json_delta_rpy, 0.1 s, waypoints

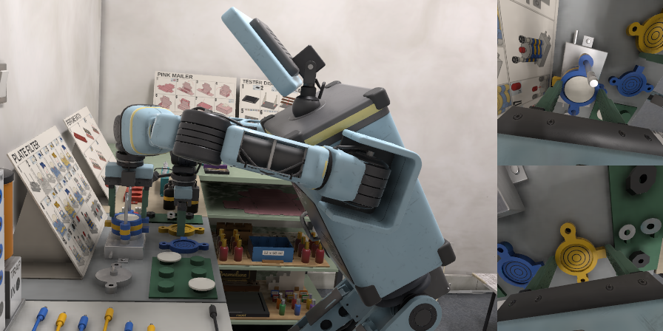R 420 -157 18, 0 0 -100, 0 -100 0, 90. L 555 -22 94, 0 0 -100, -100 0 0, 65. Base. Camera 467 1206 484, -16 -97 -20, -99 14 9

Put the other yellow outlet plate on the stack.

{"right": {"position": {"x": -0.8, "y": -0.4, "z": 0.8}, "rotation": {"roll": 0.0, "pitch": 0.0, "yaw": 0.5}, "grip": 0.73}, "left": {"position": {"x": -0.1, "y": 0.2, "z": -0.2}, "rotation": {"roll": 0.0, "pitch": 0.1, "yaw": -0.2}}, "base": {"forward": 0.5, "left": -0.7, "turn_left": 0.0}}
